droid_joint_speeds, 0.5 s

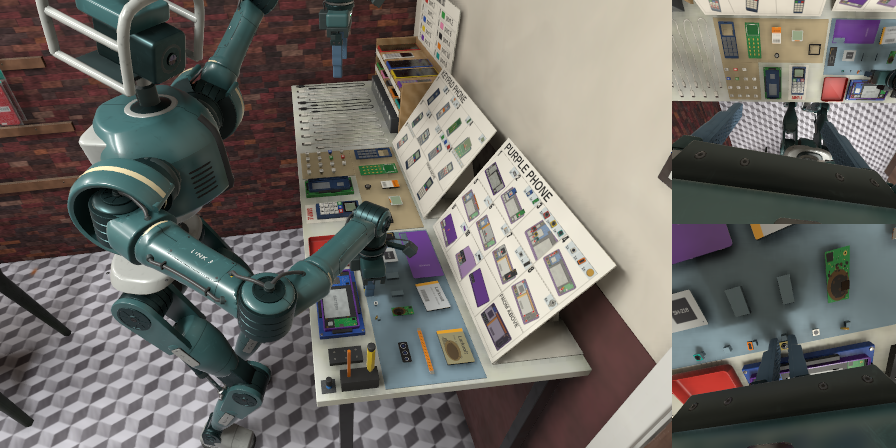R joints 79 28 -90 91 -100 85 -129, 478 -97 13, 0 0 -100, 21 -98 0, 12. L joints 155 45 -123 93 -47 106 -139, 381 263 401, 0 0 -100, 0 -100 0, 110. Torso joints 385. Base. Camera 488 -760 776, -9 75 -65, 99 11 -2

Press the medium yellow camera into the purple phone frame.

[0.04, 0.00, 0.02, 0.02, 0.03, 0.04, 0.01, 0.92, 0.00, 0.00, 0.00, 0.00, 0.00, 0.00, 0.00, 0.00, 0.000, 0.000, 0.000, 0.000]
